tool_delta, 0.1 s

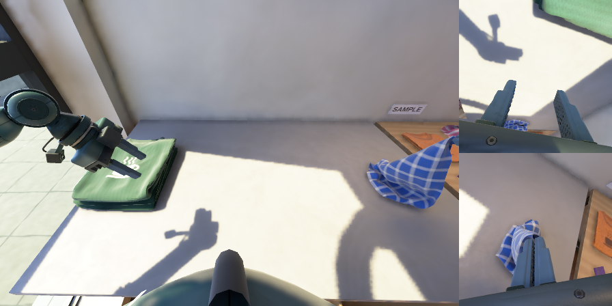R 588 266 353, 1 70 71, 75 -48 46, 2. L -237 320 319, 49 85 18, -10 -15 98, 50. Base. Head 0 41. Camera 1341, 0 66 75, 100 0 0

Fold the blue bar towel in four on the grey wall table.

R534493482502501486498 L500500500 B500500500 E500500
